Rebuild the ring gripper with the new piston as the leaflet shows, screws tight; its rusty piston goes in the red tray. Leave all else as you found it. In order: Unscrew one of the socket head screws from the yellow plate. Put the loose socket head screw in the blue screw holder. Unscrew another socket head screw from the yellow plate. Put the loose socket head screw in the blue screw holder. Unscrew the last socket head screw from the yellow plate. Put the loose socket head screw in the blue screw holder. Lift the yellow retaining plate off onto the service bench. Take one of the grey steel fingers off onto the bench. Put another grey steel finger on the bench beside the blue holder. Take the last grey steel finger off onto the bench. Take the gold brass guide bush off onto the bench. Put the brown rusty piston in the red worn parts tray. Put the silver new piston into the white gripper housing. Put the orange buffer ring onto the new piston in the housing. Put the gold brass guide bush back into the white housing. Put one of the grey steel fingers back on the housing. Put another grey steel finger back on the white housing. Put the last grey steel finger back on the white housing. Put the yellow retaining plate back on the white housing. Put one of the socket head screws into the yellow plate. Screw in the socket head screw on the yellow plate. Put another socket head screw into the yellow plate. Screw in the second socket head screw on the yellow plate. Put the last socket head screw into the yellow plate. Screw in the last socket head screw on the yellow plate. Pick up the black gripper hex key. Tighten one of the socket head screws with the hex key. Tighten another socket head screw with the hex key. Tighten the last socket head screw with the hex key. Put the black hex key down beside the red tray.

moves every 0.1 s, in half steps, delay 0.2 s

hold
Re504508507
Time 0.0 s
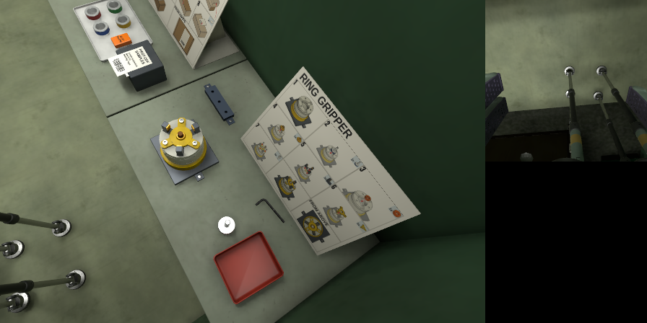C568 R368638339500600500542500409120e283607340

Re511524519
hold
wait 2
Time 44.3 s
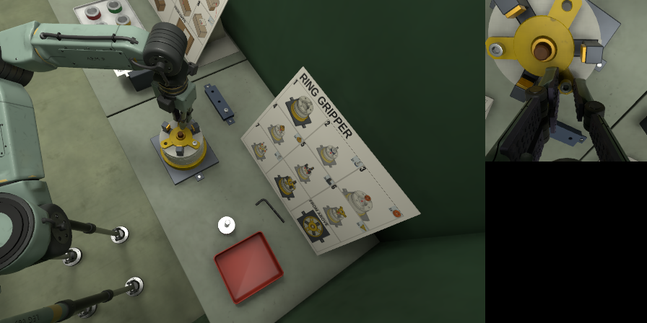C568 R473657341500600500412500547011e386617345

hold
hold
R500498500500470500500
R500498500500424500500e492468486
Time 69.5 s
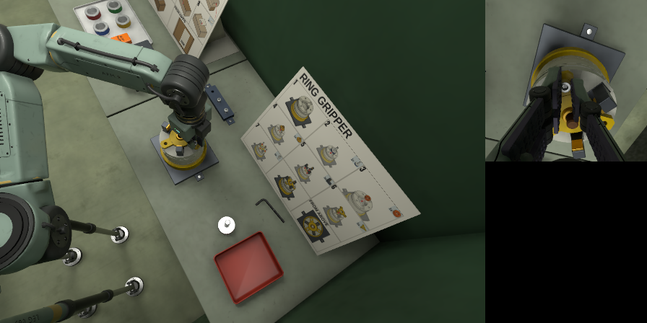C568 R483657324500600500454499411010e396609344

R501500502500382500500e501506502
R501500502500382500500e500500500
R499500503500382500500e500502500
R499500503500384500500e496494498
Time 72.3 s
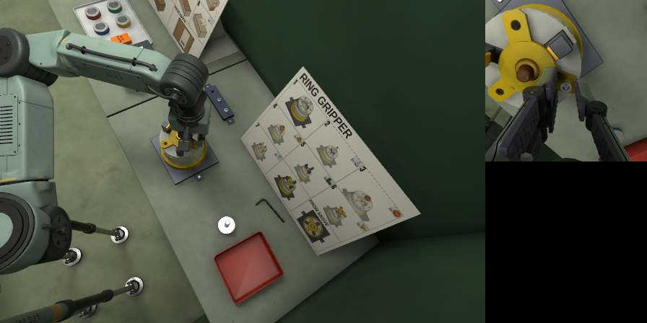C568 R483657324500600500595500468019e399618347

R500500500500616500500e497496499
R500500500500614500500e499494498
R500500500500614500500e502498499
R500500500500614500500e501506502
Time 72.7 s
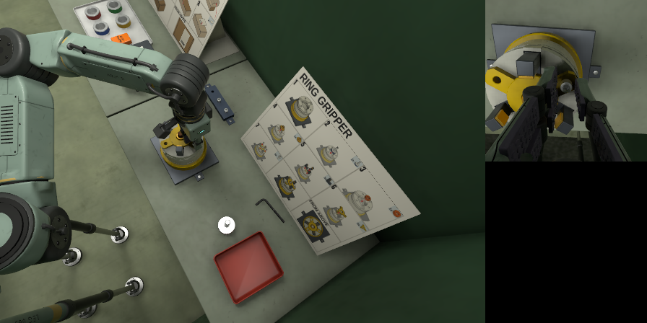C568 R483657324500600500538500408019e399617347

R500500500500616500500e501506502
R500500500500614500500e496492498
R500500500500614500500e500498500
R500500500502618499500e497496499
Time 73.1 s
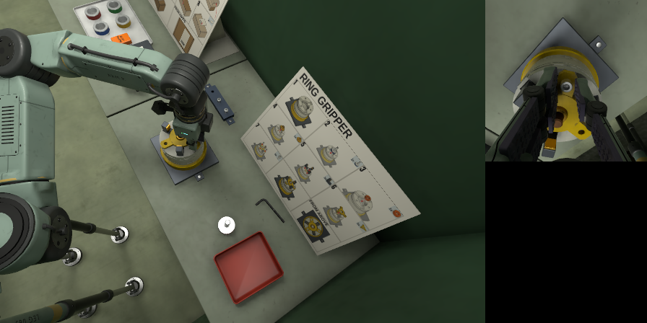C568 R484657324500600500456500410019e399617347

R500502500500616500500e502510503
R500500500500616500500e500500500
R502500499500614500500e500500500
R500500500500616500500e500500500
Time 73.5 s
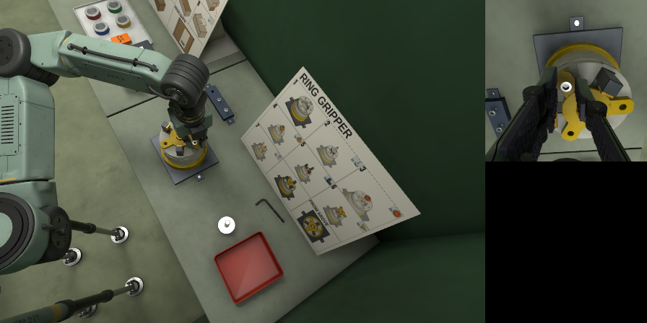C568 R484657324500600500403500475019e399618347

R500500500500614500500e496494498
R500500500500610500500e497498499
R500500500500572500500
R500500500
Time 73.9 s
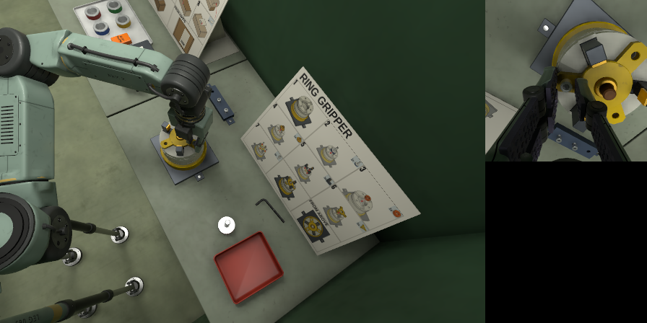C568 R484657324500600500417500557019e399617347

R500500500500504500500
hold
R500500500500500500481
hold
hold
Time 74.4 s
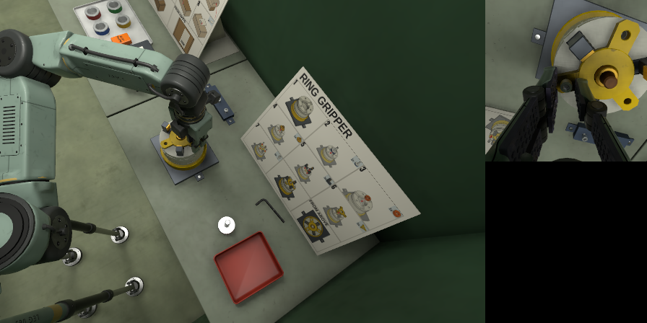C568 R484657324500600500425500566019e399618348

hold
hold
hold
R500500500500494500500
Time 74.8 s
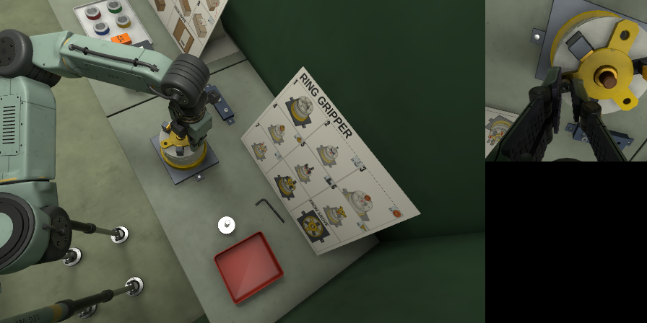C568 R483657324500600500425500566010e399618348

R502498499500456500500e490476492
R502498499500412500500
R502498499500390500500e483448480
R502498499502386499500e488460484
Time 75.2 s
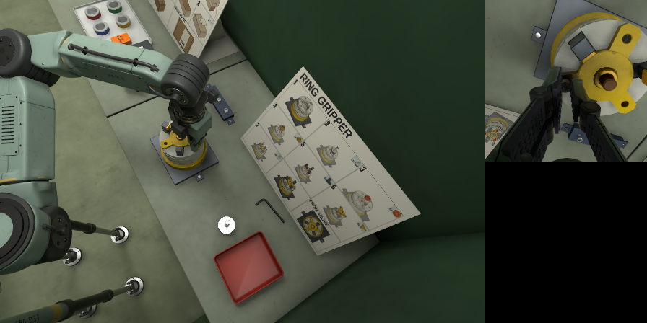C568 R483657324499600500412500548009e398614346

R502498499502386499500e495480491
R503498501500384500500e499496498
R503498501500386500500e498492497
R503498501500384500500e500500500
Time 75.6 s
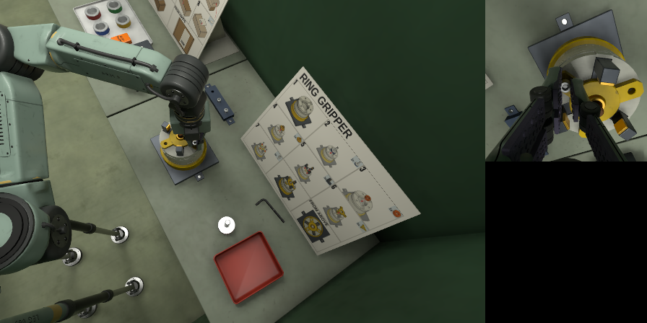C568 R483657324500600500406500466009e396609344

R501498502500386500500e500510504
R501498502500382500500e498500501
R501498502500384500500e501502502
R501498502500384500500e499496498
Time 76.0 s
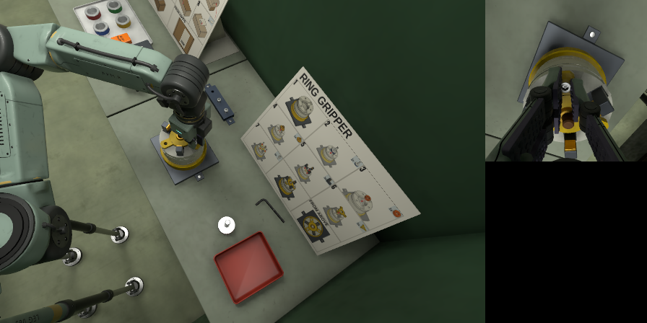C568 R483657324500600500464500407009e396609344

R501498502500386500500e499498498
R499498503500382500500e500500500
R499498503500386500500e500500500
R499498503500384500500e501504502
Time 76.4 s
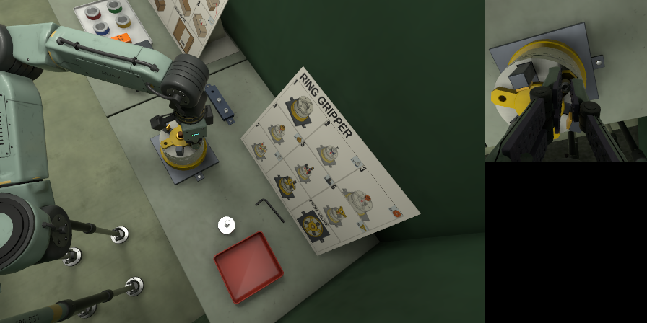C568 R484657324500600500547500412009e396609344

R498498501500386500500e500500500
R498498501500384500500e499496498
R498498501500386500500e500500500
R498498501500386500500e498494497
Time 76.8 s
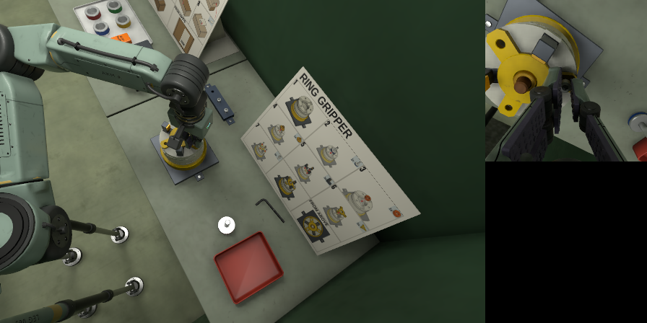C568 R484657324500600500598500479009e396609344

R498498501500382500500e500500500
R498498501500390500500
R497498499500428500500
R499498498500472500500
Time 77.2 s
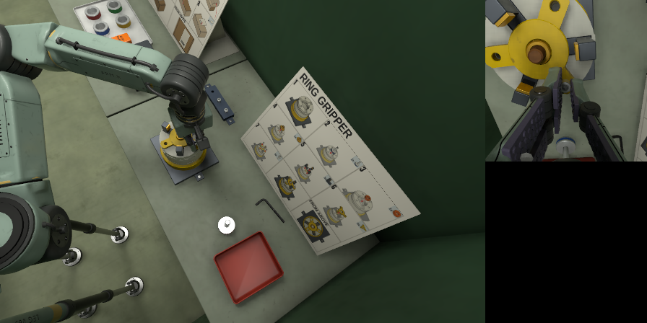C568 R484657324500600500580500560009e396608343

hold
hold
R499498498498500501510
hold
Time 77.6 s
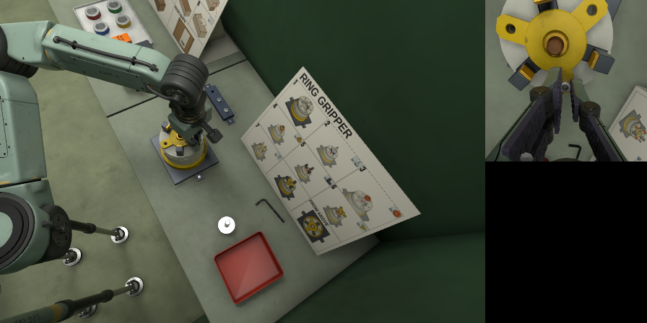C568 R484657324500600500565499576009e395606343

hold
hold
R501502502500506500500
R500502500500544500500
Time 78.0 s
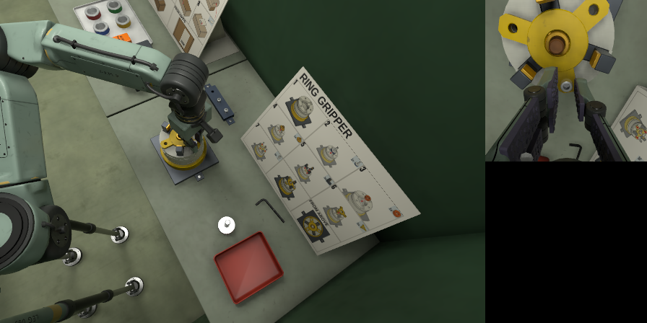C568 R484657324500600500565500576019e396606343

R500500500500588500500
R500500500500608500500
R500500500502614499500e516548519
R500500500502616499500e506516506
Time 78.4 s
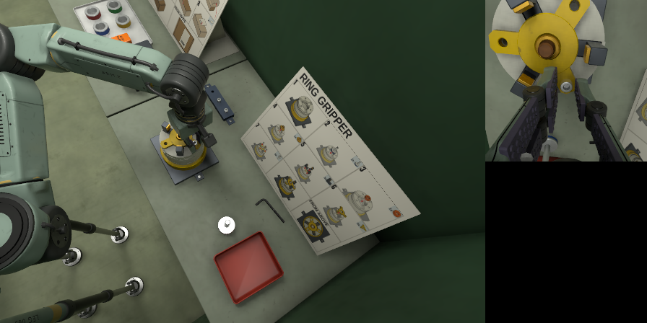C568 R484657324500600500591500542019e398614346

R500500500500614500500e503502501
R500500500500614500500e501496497
R500500500500614500500e503504501
R500500500500616500500e503502501
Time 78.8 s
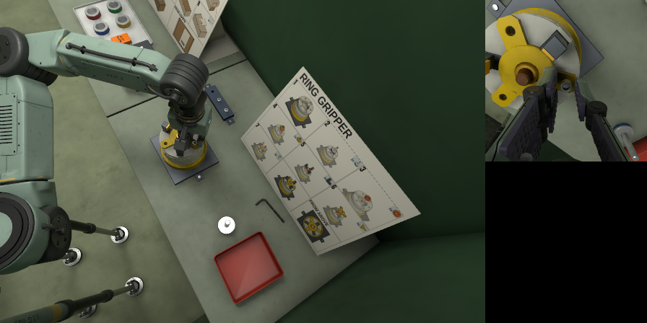C568 R484657324500600500591500459019e398617347

R500500500500616500500e500498500
R500500500502616499500e502498499
R500500500502616499500e499496498
R500500500500612500500e500500500
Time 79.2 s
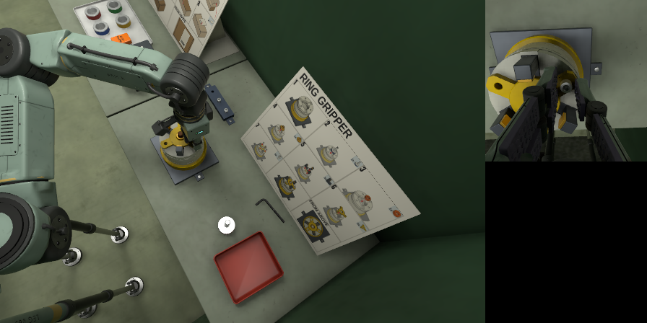C568 R484657324500600500528500404019e399617347

R500500500500614500500e499494498
R500500500500614500500e504506502
R500500500500614500500e500500500
R500500500500616500500e500500500
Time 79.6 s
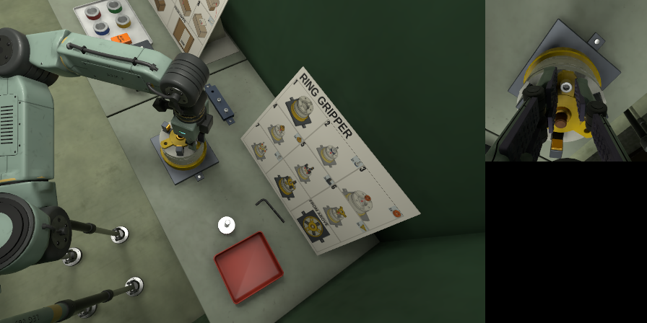C568 R484657324500600500446500416019e399617347

R500500500502616499500e499496498
R499500498502616499500e499496498
R500500500500614500500e500500500
R500500500500616500500e499496498
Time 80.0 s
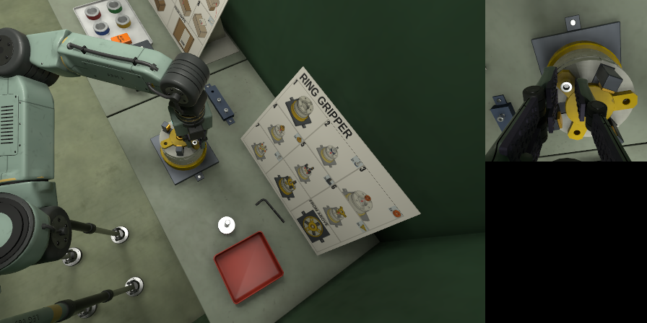C568 R484657324500600500401500486019e399617347

R500500500500610500500e501506502
R500500500500570500500
R500500500500530500500
hold
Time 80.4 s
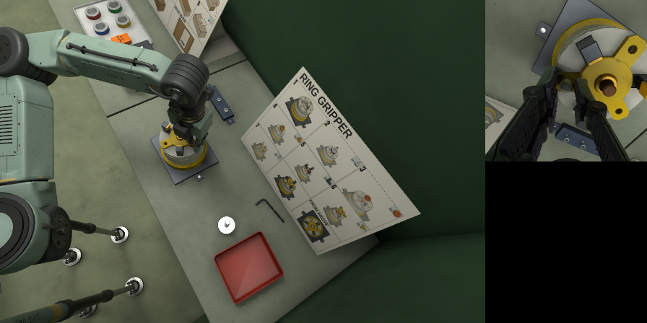C568 R483657324500600500421500562019e399618348

hold
R500500500500498500481
hold
hold
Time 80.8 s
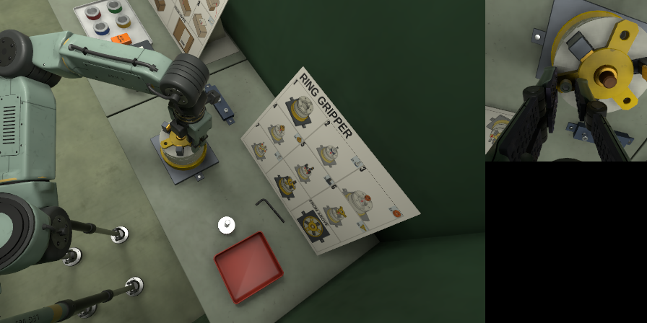C568 R483657324500600500425500566019e399619348

hold
hold
hold
R502500499500496500500
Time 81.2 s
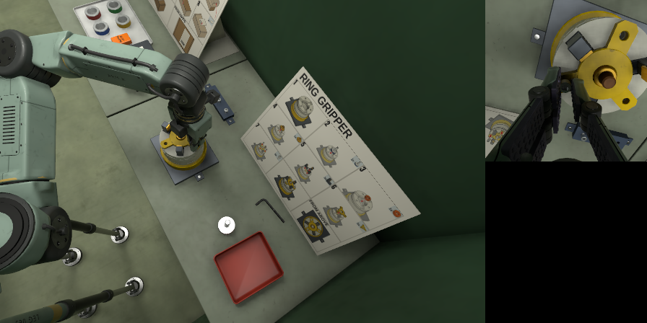C568 R483657324500600500425500566011e399619348

R502500499500458500500e494482494
R502500499499412498500e486460485
R502500499499388498500
R503500501500384500500e486454480
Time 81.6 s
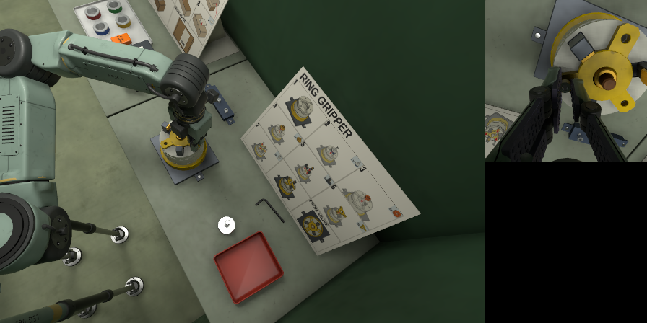C568 R483657324500600500413500548010e398615346

R503500501500384500500e491474489
R503500501500386500500e498492497
R503500501500386500500e500498500
R501500502500384500500e502506503
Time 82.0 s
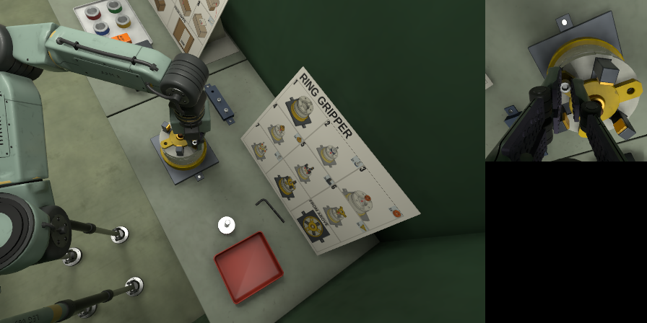C568 R483657324500600500406500465010e396609344

R501500502500386500500e501504502
R501500502500384500500e499498498
R501498502500384500500e500500500
R501498502500386500500e499496498
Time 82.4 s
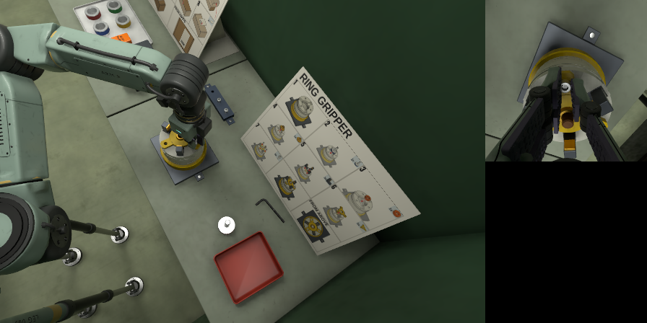C568 R483657324500600500465500406010e396609344

R499498503500384500500e500500500
R499498503500386500500e501504502
R499498503501384502500e502498499
R498498501500382500500e503502501
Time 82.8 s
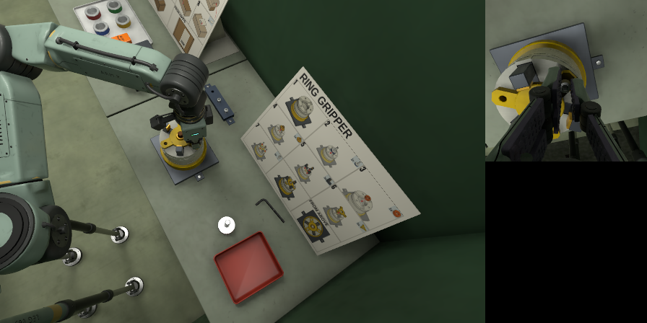C568 R484657324500600500547500412010e396609344

R498498501500384500500e498494497
R498498501498384501500e500500500
R498498501498384501500e502508503
R498498501500384500500e500500500
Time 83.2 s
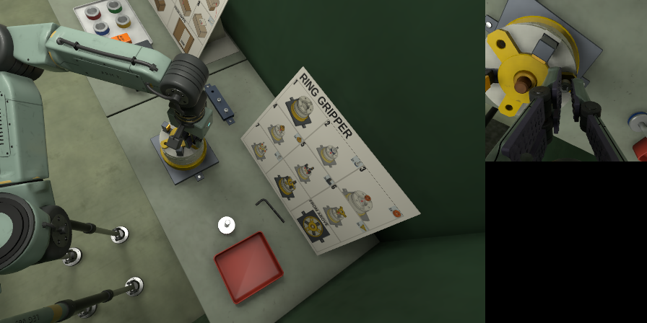C568 R484657324500600500598500478010e396609344

R497498499500384500500e498494497
R497498499498390501500e499488494
R499498498498430501500
R499500498500472500500
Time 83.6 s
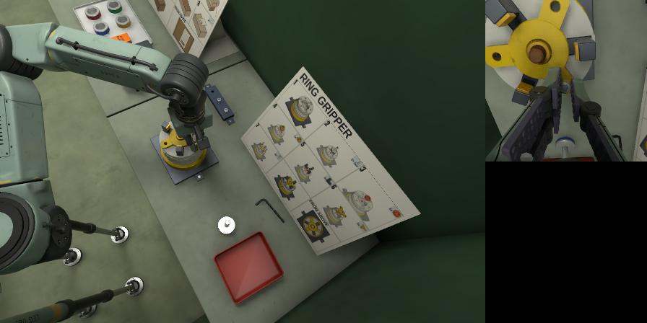C568 R484657324501600500580499560010e396608343

hold
hold
R499500498498502501510
R499500498500502500509
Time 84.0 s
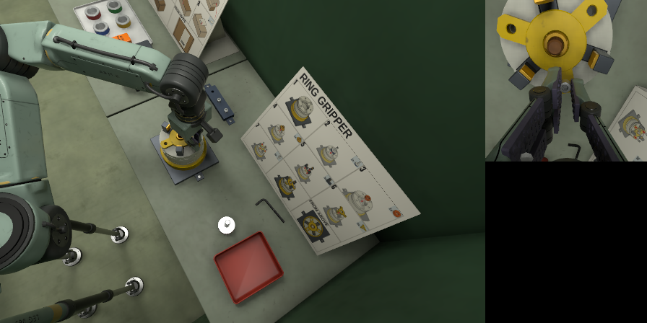C568 R484657324500600500565500576010e395607343

hold
hold
R500500500498506501500
R500500500498544501500
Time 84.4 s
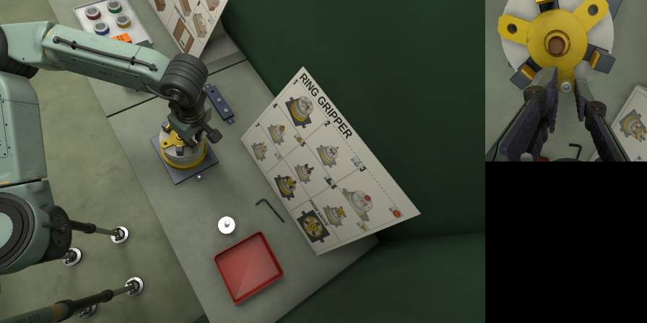C568 R483657324501600500565499576019e395607343

R500500500500588500500
R500500500502608499500e517548520
R500500500502614499500
R500500500500616500500e509518507
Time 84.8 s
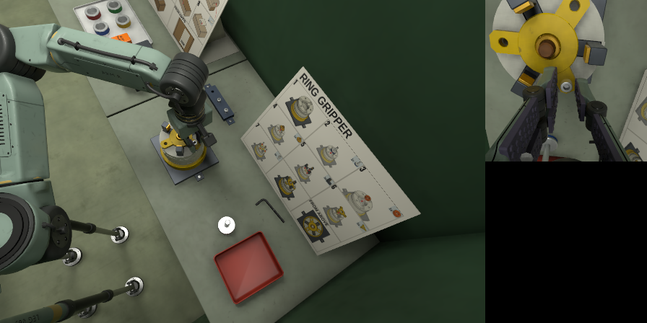C568 R483657324500600500591500542019e397614346

R502500499501616502500e505502501
R500500500501616502500e502494499
R500500500500616500500e499496498
R501500502500614500500e500500500
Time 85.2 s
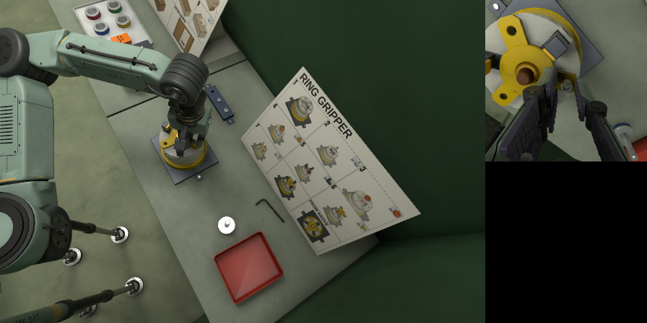C568 R484656324500600500591500459019e399617347

R500500500500614500500e499494498
R500500500500616500500e501504502
R500500500500614500500e500502500
R500500500500616500500e501506502
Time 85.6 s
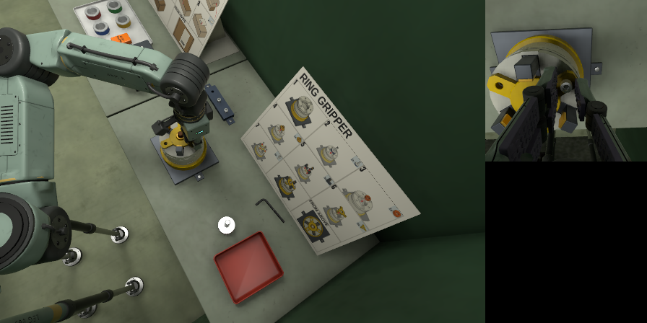C568 R483657324500600500528500404019e399617347

R500500500500616500500e499496498
R499500498500616500500e497496499
R500500500502612499500e500498500
R500500500500614500500e497496499
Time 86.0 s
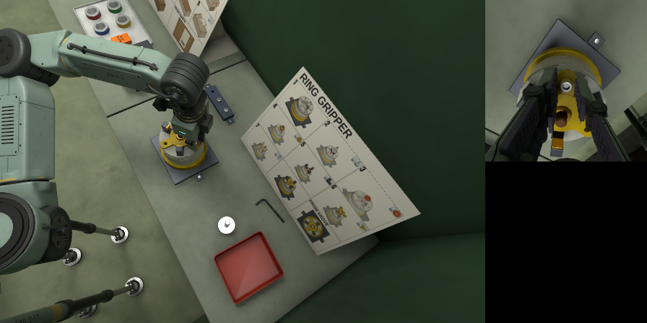C568 R484657324500600500446500416019e399617347

R500500500500616500500e500502500
R500500500500614500500e499496498
R500500500500614500500e501504502
R500500500500614500500e500500500
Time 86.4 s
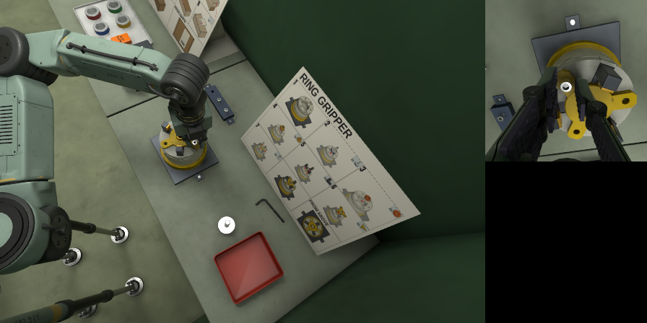C568 R484657324500600500401500487019e399617347

R500500500500608500500e502510503
R500500500500572500500
R500500500500528500500
hold
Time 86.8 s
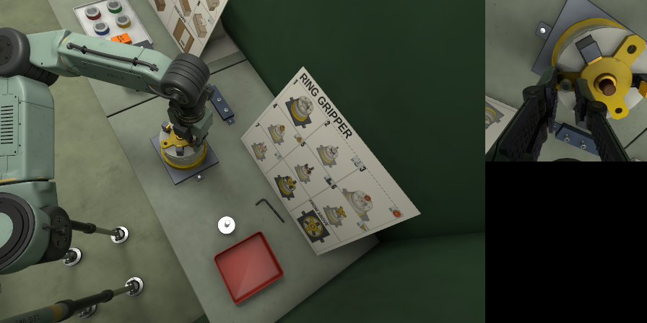C568 R483657324500600500421500562019e399619348

hold
R500500500500500500481
hold
hold
